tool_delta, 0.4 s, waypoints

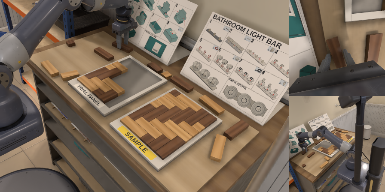R -50 703 1210, 0 100 0, -58 0 -82, 43. Base. Camera 741, 5 65 76, 100 -8 0

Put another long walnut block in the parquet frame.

R501500500500500500462 B500500500
